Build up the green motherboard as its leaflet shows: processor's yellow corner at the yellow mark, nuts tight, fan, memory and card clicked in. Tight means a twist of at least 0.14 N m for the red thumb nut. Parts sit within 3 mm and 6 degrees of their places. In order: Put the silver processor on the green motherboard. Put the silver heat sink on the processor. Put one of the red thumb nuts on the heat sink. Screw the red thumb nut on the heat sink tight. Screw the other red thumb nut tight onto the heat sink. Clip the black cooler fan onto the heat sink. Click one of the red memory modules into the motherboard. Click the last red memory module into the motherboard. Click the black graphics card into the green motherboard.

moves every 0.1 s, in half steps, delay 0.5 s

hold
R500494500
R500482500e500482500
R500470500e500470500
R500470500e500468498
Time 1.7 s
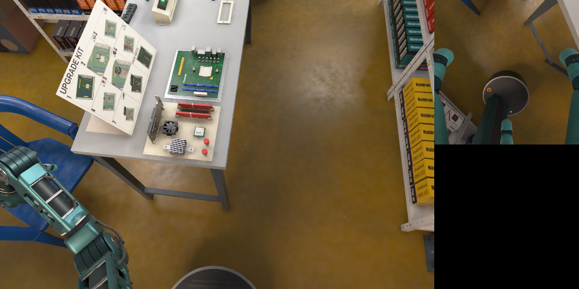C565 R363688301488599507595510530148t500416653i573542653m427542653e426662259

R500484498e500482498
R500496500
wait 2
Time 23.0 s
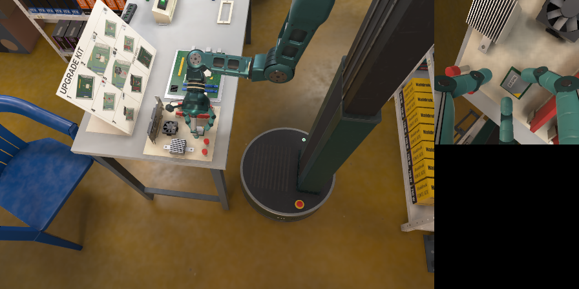C565 R465733372494592462514538591046t500469652i527516652m473516652e535678395

Rt500503500i498499500m502499500
Rt500508500i493496500m507496500
R500500500t500501500i498499500m502499500
Rt500505499i493496498m507496498
Rt500508497i489494496m511494496
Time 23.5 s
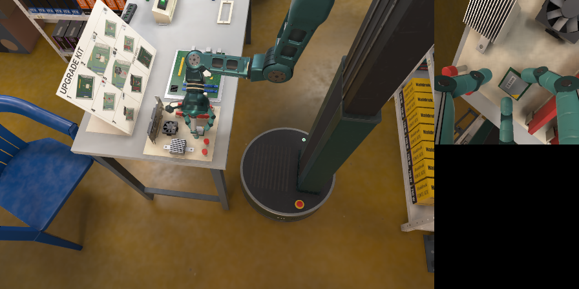C565 R465734372495593463512537592046t500469652i527516652m473516652e534678395

Rt500509497i488493495m512493495
hold
hold
hold
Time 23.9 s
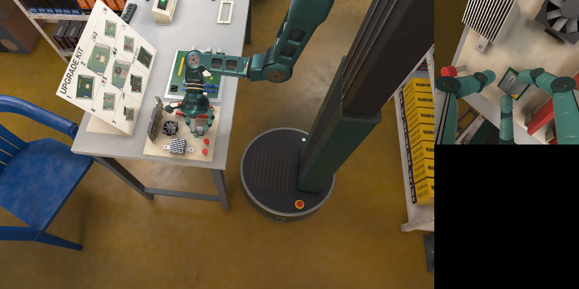C565 R465734372496593463512537592038t500473652i524514652m476514652e533678395

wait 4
R500490500
R500480500
R500478500
R500480500
R500488500
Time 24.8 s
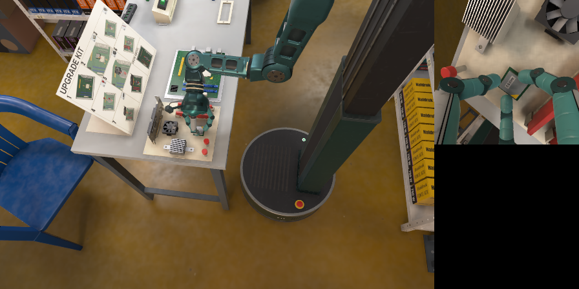C565 R465734372496593463512537592032t500482649i523514652m477514652e533678395

R500494500
hold
hold
hold
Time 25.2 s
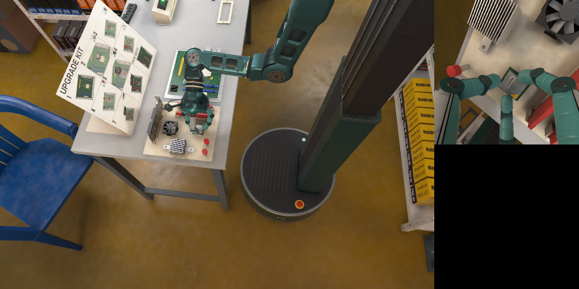C565 R465731372496593463512537592032t500482649i523514652m477514652e534678395

hold
hold
hold
hold
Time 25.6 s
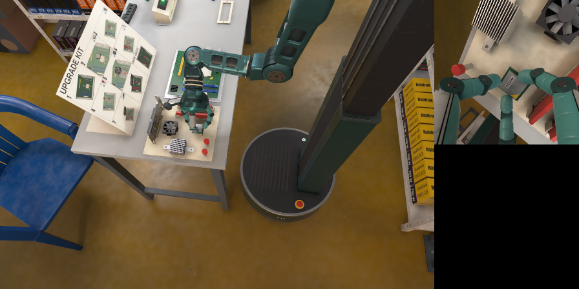C565 R465729372496593463512537592032t500482649i523514652m477514652e534678395

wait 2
R500488500507504495500
R500478502513508487500
R499472508518512482500
R498470516522516478500
R500474522523518476500
R501480528523518474500
R499484534523520474500
R498486538521520476500
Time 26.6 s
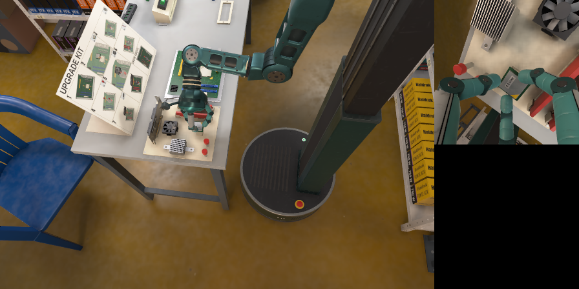C565 R465726373500595469518530594032t500482649i523514652m477514652e533678395

R500490540519522476500
R502492542519524476500
R501494546517524476500
R499496548516524478500
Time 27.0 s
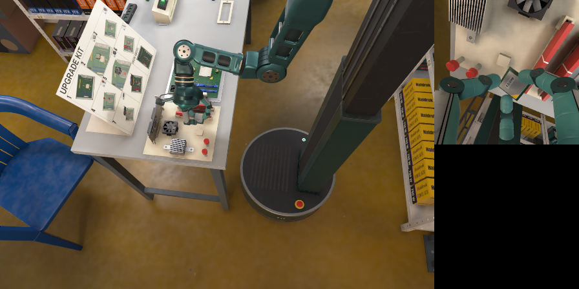C565 R465721379514598484534510594031t500482649i523514652m477514652e528677395

R501498552514528477500
R500498556512530481500
R502498561512532485500
R503500565511534489500
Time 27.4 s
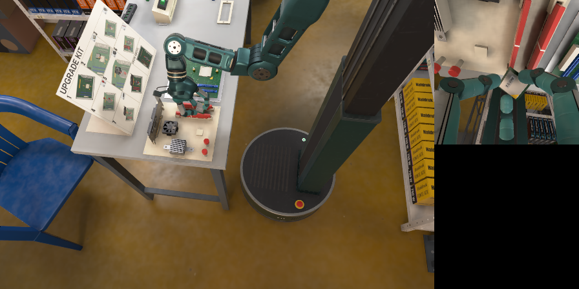C565 R466719388530595494549490586031t500482649i523514652m477514652e522675396

R503500567509536495500
R503500567508536501500
R506500563507534509500
R506500559507532515500
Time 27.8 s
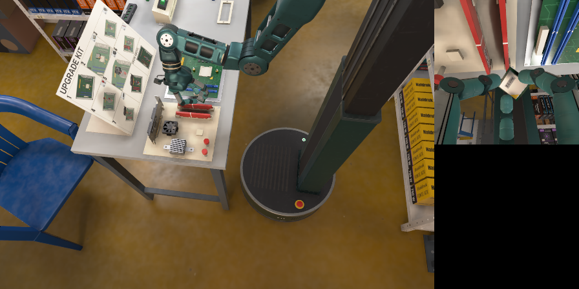C565 R466718399544590495563474573031t500482649i523514652m477514652e516673399

R506502555508532519500
R505502551508530521500
R505504547510528523500
R506506543510526525500
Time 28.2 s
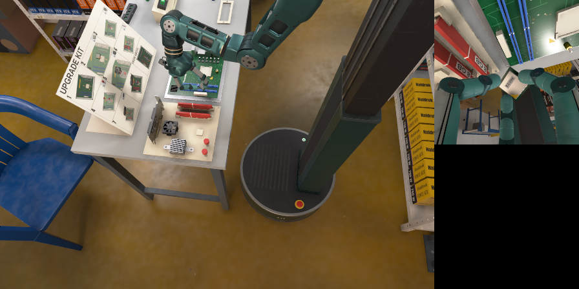C565 R467718413544589488579468552031t500482649i523514652m477514652e516672404

R506508539509524527500
R504510537509524529500
R505512533511524529500
R507514531511522529500
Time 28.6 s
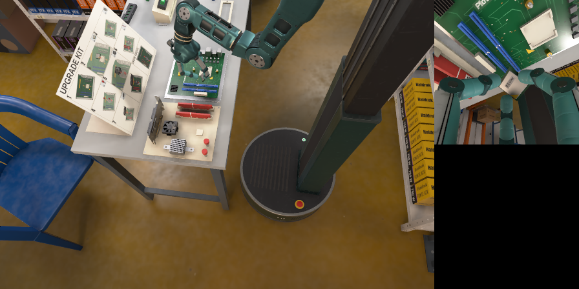C565 R468719425527595484593478530031t500482649i523514652m477514652e523674406

R505516527511520529500
R506520525509520531500
R504524519509520531500
R505526515509520531500
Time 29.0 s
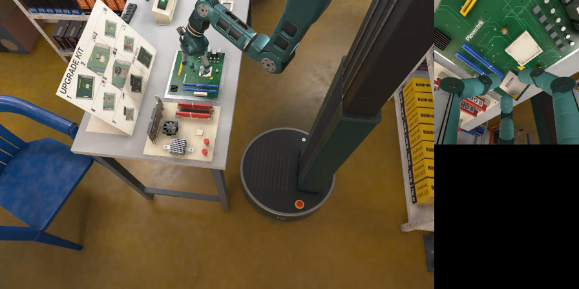C565 R468721433505599488599497511031t500482649i523514652m477514652e533677404

R503524508509516527500
R502520504508512523500
R502516502505508515500
R502510502503506508500
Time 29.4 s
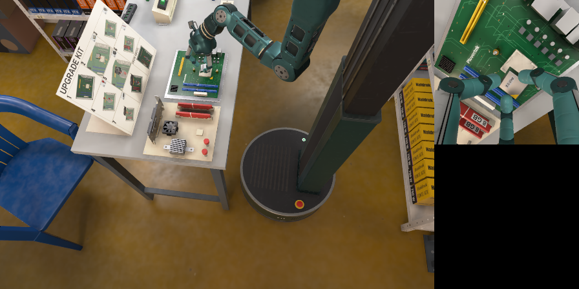C565 R469725439481598496598519496031t500482649i523514652m477514652e543679397

R500508500
hold
hold
hold
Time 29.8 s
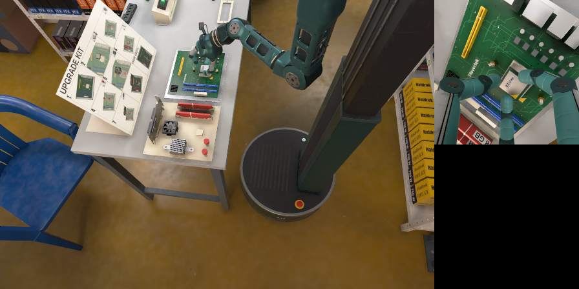C565 R469729441463593504592537487031t500482649i523514652m477514652e551679389

hold
hold
hold
R502506500
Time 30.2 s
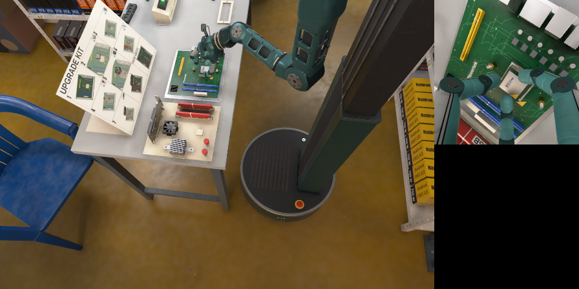C565 R469731441461592506591539486031t500482649i523514652m477514652e552679388

R504510500502498500500
R502512500
R502510500
R500506500
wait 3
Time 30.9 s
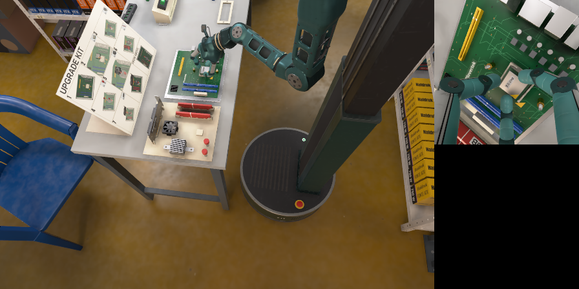C565 R469732441461592506591539487031t500482649i523514652m477514652e552679388

hold
Rt500498501i491495496m509495496
Rt500493502i497498498m503498498
Rt500489503i502501500m498501500
Rt500490502i503501500m497502500
R500498500
hold
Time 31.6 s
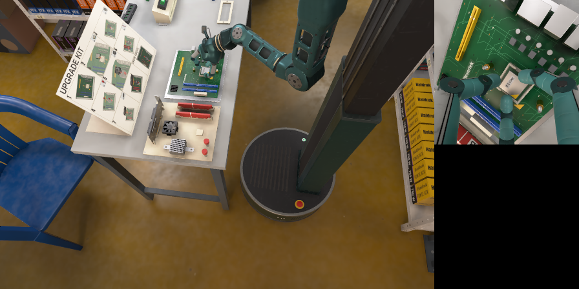C565 R469733441461592506591539487031t500482649i524514652m477513652e552679388

hold
hold
hold
R500484500498500496500
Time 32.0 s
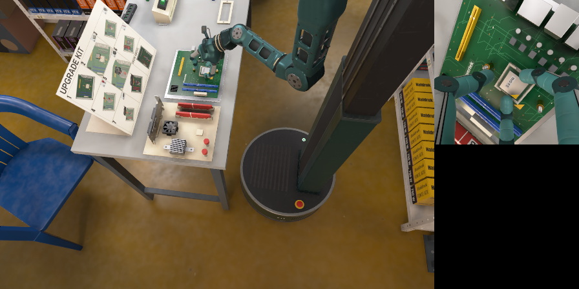C565 R469733441461592506591539487042t500471652i525515652m475514652e552679388

R498468498497498490500t500497500i503502500m497502500
R495460493496494479500t500491500i508504500m492504500
R491462487491490469500t500486500i512507500m488507500
R490464481490490463500i510506500m490506500
R489470473490490463500
R486476464490488463500t500498500
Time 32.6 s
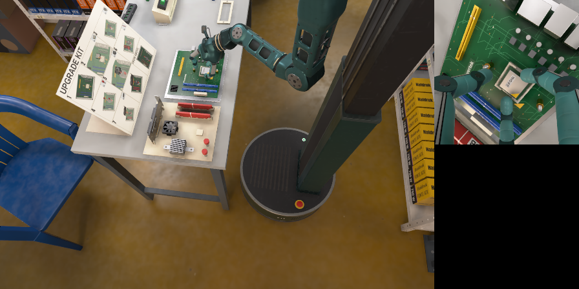C565 R469732441462592506592538487044t500469652i526515652m474515652e552679388

R484480458490488463500
R485484454492486463500
R483488450492486465500
R480490444492486465500
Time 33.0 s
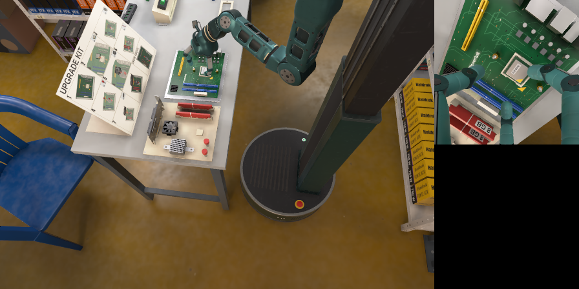C565 R468724438481598499598519491069t500456652i537521653m463521652e545679394

R478492439493484465500
R475496429495482465500
R474498417495480467500
R472500403498476476500
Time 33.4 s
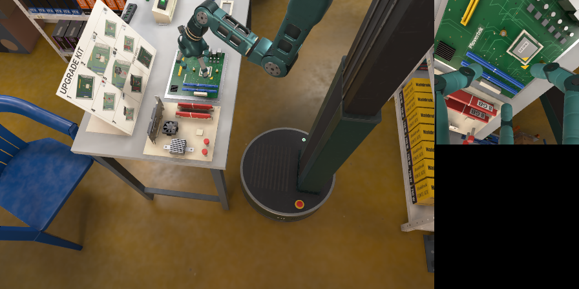C565 R466720430509599492600491500074t500455652i539523652m461523652e533677401

R471500394501474486500
R471500392504474498500
R473498393503476508500
R475498395502476520500
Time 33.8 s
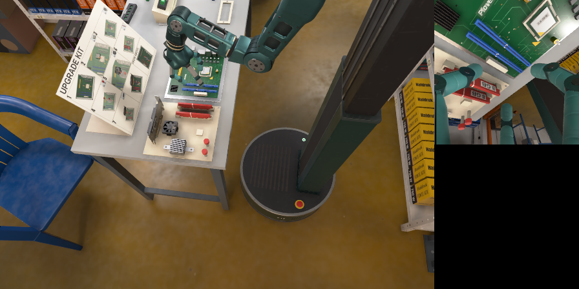C565 R462718417535593490593466512074t500455652i539523652m461523652e519673403

R476500397499476528500
R477504405497478532500
R479508413495480534500
R482516422491480533500
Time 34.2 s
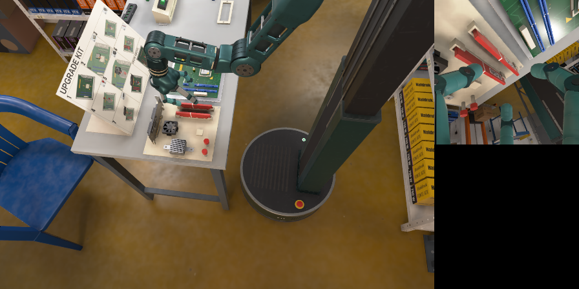C565 R456718395547588499585455528074t500455652i539523652m461523652e509670395

R483524430489482531500
R489534447489484527500
R493540465490488523500
R497532486492492515500
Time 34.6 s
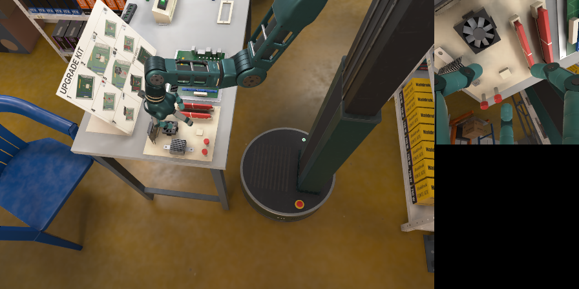C565 R450718374530595507585470543074t500455652i539523652m461523652e512671387

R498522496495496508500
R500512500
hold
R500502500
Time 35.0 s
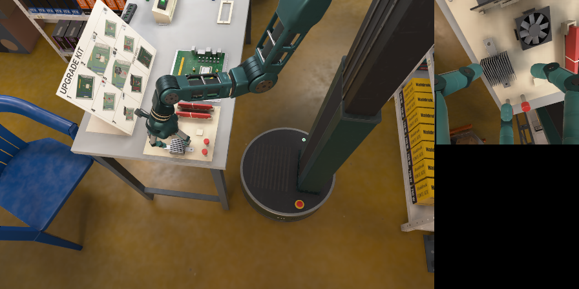C565 R446723358508600504583491555074t500455652i539523652m461523652e519674384

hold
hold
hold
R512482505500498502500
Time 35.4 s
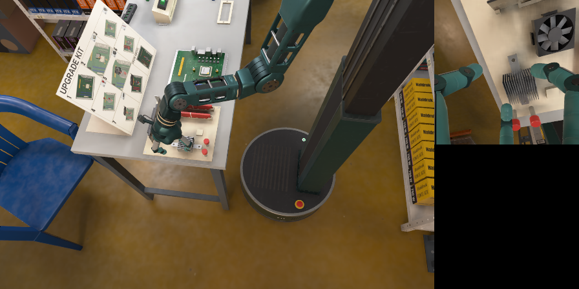C565 R445728356500600500581499559074t500455652i539523652m461523652e523675385

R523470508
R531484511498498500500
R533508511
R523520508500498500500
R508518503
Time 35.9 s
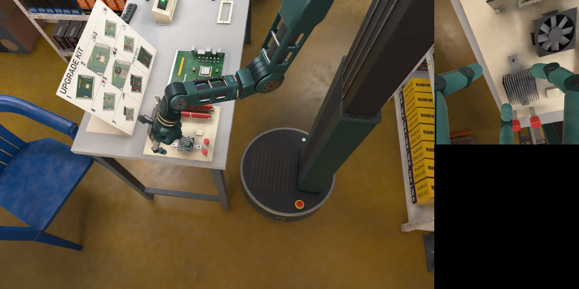C565 R446729356500600500581500559074t500455652i539523652m461523652e523675385

R500512500
hold
hold
hold
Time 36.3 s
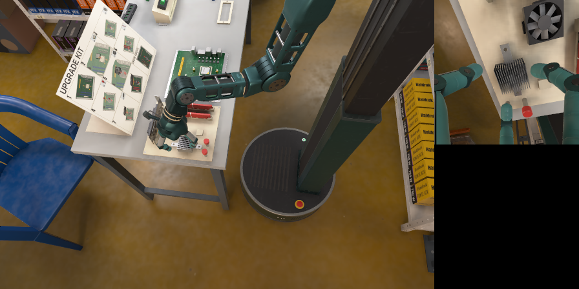C565 R451726358500600499580501560074t500455652i539523652m461523652e529677387

R500512502
R500524502t500503500i498499500m502499500
R500526500t500508500i493496500m507496500
R500522500t500512500i490494500m510494500
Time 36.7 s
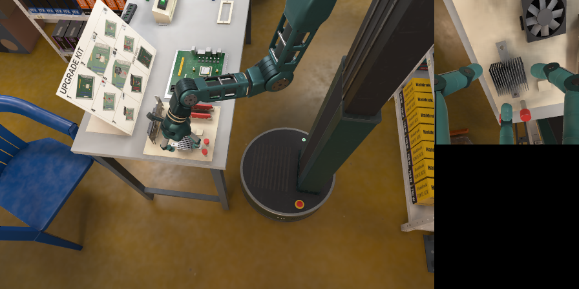C565 R452729359499600500580501560074t500455652i539523652m461523652e530677387

R500512500t500512500i490494500m510494500
R500506500t500501500i499500500m501499500
R500502500500500498500t500505498i494497498m507496498
Rt500510496i487493495m514492495
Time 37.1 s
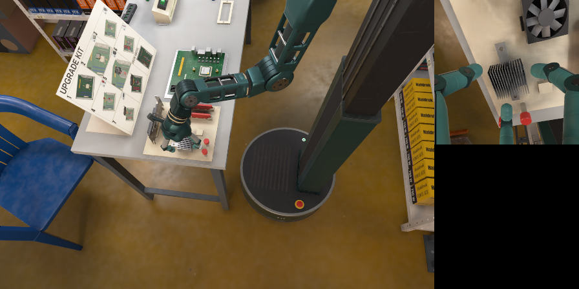C565 R452731359499600500580501560073t500455652i539522652m461522652e530677387

R500502500t500514496i484491494m517490494
hold
Rt500513496
R500498500
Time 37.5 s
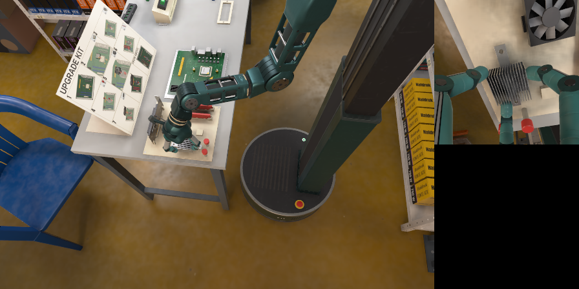C565 R452734359499600500580501560059t500463653i533519653m467519653e530677387

R500490500
R500482500
R500480500
R500484500
R500490500
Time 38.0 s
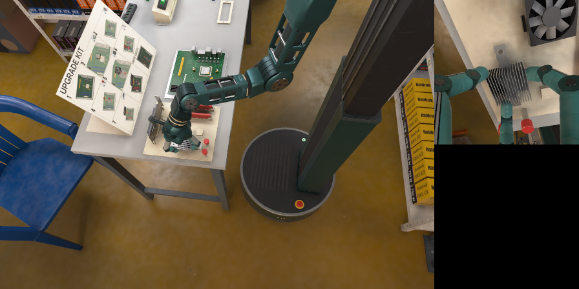C565 R452734359500600500580500560057t500463652i531518652m468519652e530677387

R500494500
hold
hold
hold
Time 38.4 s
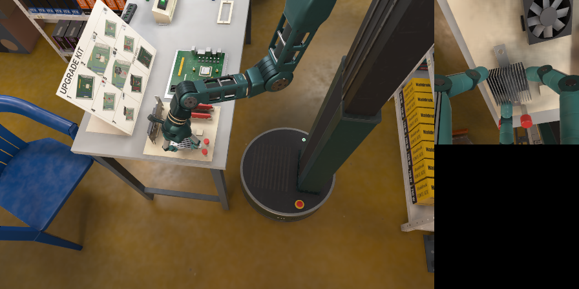C565 R452731359500600500580500560057t500463652i531518652m468519652e530677387

R500482504503500492500
R501462508506500484500m515490494
R501450526509500475500m515490494
R505448547509500467500i486491495m515489494
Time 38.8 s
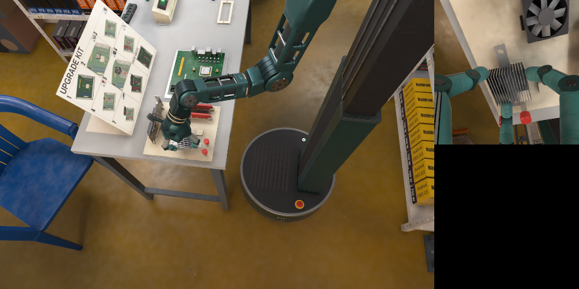C565 R452730359500600500580500560057t500463652i531518652m468519652e530677387

R507454567506502462500i486491495m515490494
R512466582504502462500i486491495m515489495
R516476596500502464500i486491495m515489495
R520484605493502467500i486491495m515489495
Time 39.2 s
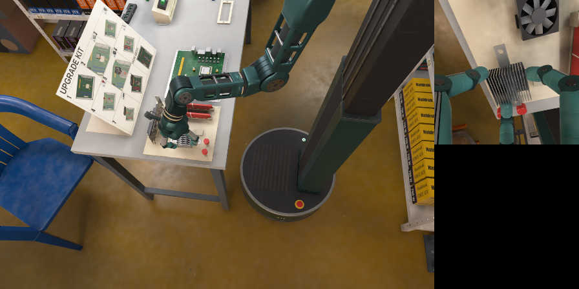C565 R453725360508600502579492560057t500463652i531518652m468519652e527676386

R521490609488502477500i486491495m515489494
R521494609485502486500i486491495m515489494
R521498609486504497500i486491495m515489495
R521498607487504507500i486491495m515489495
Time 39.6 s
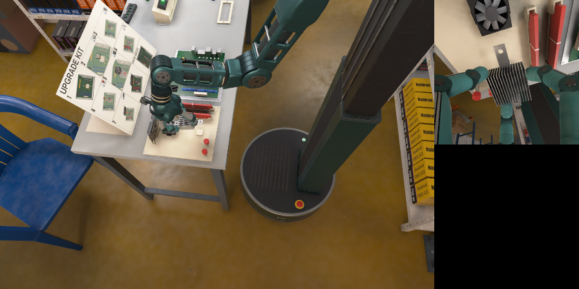C565 R456717375533594506575470559057t500463652i531518652m468518652e515672388

R525498607488502517500i486491495m515489495
R525498605491502525500i486491495m515489494
R526504601499502530500i486491495m515489494
R522508597505502535500i486491495m514489494
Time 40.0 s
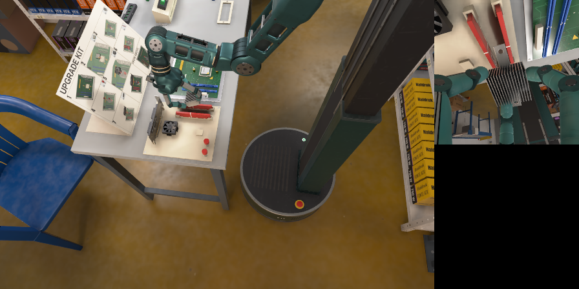C565 R460715398547588496571465561057t500463652i531518652m468518652e510670398

R522518585508502535500i486491495m514489495
R519528572513500533500i486491495m514489495
R513534550513500527500i486491495m514489495
R507534529512500521500i486491495m514488495
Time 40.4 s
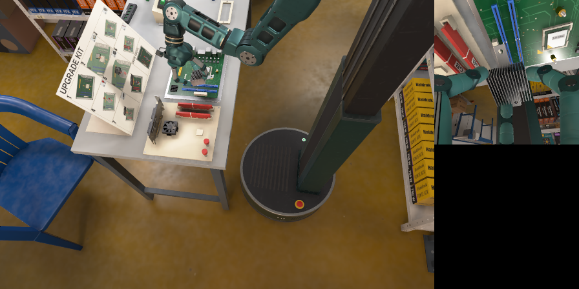C565 R465715421533594488577480561057t500463652i531518652m468518652e516671407

R503528510509500513500i486491495m514488495
R502518502i486490495m514488495
R500510500502500502500i486490495m514488495
Ri486490495m514488495
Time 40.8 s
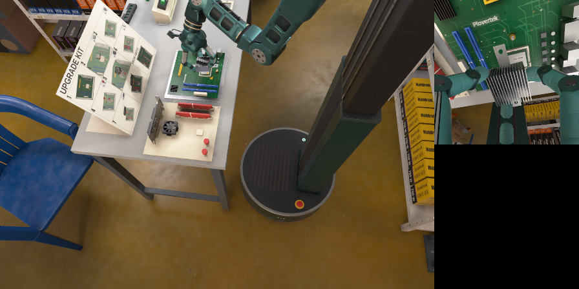C565 R469720438508599494580497560057t500463652i531518652m468518652e526674410

Ri486490495m514488495
Ri486490495m514488495
Ri487490495m514488495
Ri487490495m514488495
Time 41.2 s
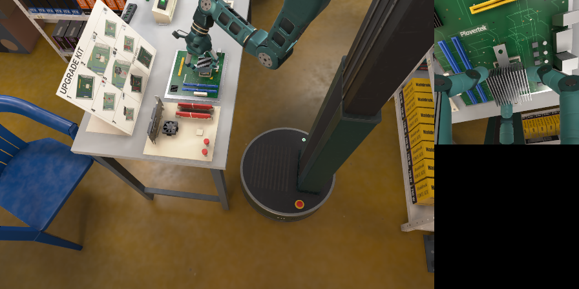C565 R469725441500600499580500560057t500463652i531518652m468519652e531676407

R500500500i487490495m514488495
R500504500i487490496m514488495
R502508500502502500500i487490496m514488495
R502510500i487490496m514487495
R500510500i486490495m514487495
R500510500i487490495m514487495
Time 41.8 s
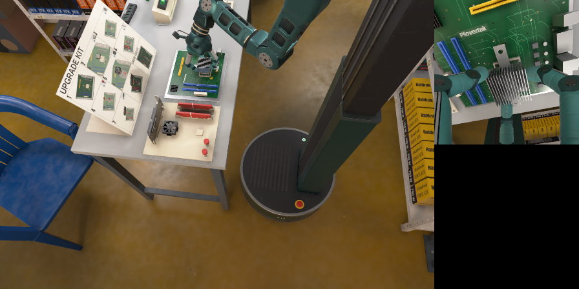C565 R469725441500600499580501560057t500463652i531518652m468519652e532676407

R500510500i487490495m514487495
R500510500i487490495m514487495
R500506500i487490495m514487494
R500502500i487490495m514487494
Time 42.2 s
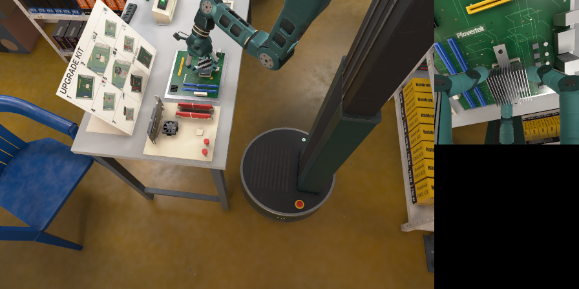C565 R469727441500600500581500559057t500463652i531518652m468519652e532677407

Ri487490496m514487495
Ri487490496m513487495
Ri487490496m513487495
Ri487490495m513487495
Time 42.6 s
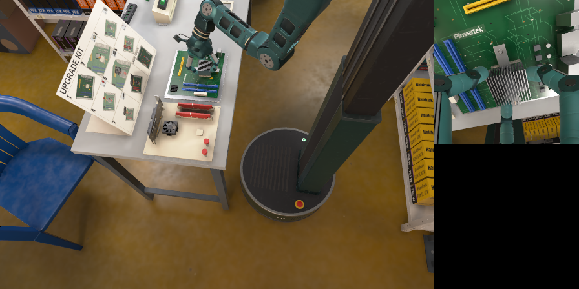C565 R469730441500600500581500559057t500463652i531518652m468519652e532677406

R500502500t500510497i490492496m510490496
Rt500503499i497497499m504497499
R500500500t500499500i501500500m499500500
Rt500499500i501501500
R500500500t500499500i501501500m499501500
Rt500498500i502501500m498501500
Rt500496500i503502500m497502500
hold
R500496500i503502500
R500482500
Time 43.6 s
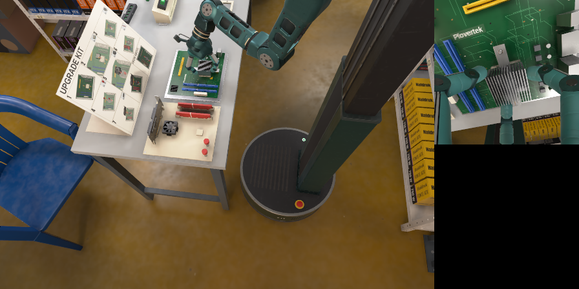C565 R469730441500600500581500559061t500461652i533519652m466519652e532677406

R500464498498500498500t500502500i498499500m502499500
R500452482491498487500t500508500i492496500m507496500
R498452462487498475500t500511500i490494500m510494500
R498466443485498466500t500511500i490494500m510494500
R499482428486498462500t500511500i490494500m510494500
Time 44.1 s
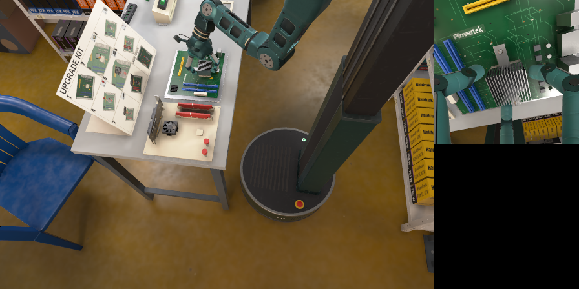C565 R469729441500600500581500559068t500457652i536521652m463521652e532677406

R499494411490496463500t500501500i498499500m502499500
R500498401495496465500t500506498i493496497m507496497
R503500394501496470500t500504500i497498500m503498500
R505500390506494477500t500503499i497498499m503498499
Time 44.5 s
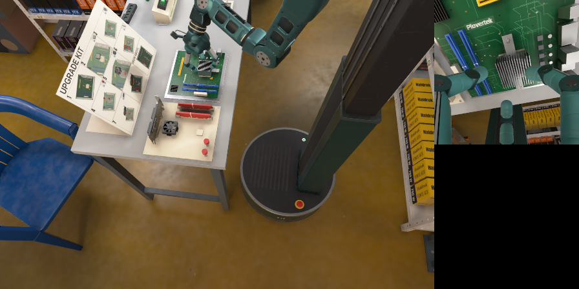C565 R470721437509600495580496560054t500464652i531518652m469518652e528675408

R505500388511494487500t500506498i492495497m508496497
R505500390516494500500t500499501i502501501m498501501
R507500390515494512500t500502500i497499500m502499500
R509500390512494523500t500498502i503502503m497502503
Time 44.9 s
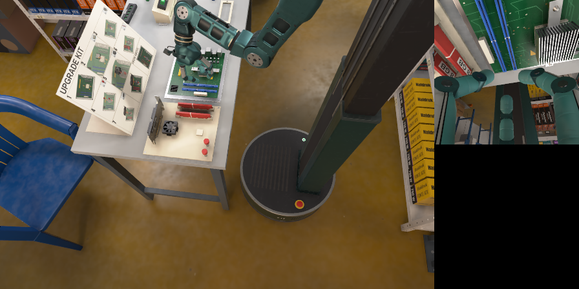C565 R470718419535593489575479562037t500472652i523513651m477513651e521674406

R509498396507496531500t500501500i498499500m501499500
R508500402502496536500t500506498i492495497m508495497
R509508412496496538500t500500501i502501501m499501501
R508516422492498535500
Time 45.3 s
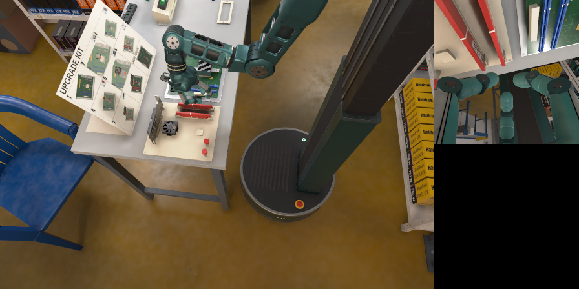C565 R471718395545589499570466563024t500478651i517510650m483510650e521675397

R506522444491498531500
R503526466492498523500
R502524484493500513500t500499500
R501518494495500508500
